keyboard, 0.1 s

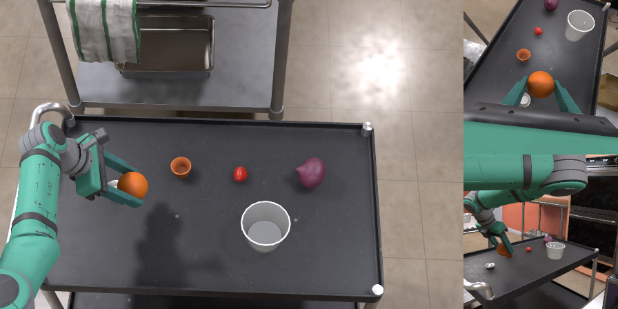R -218 1506 817, 55 83 10, 18 0 -98, 67. Camera 2449, 0 86 51, 100 0 0

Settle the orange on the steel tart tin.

> a11 f1 w8 q2 x1
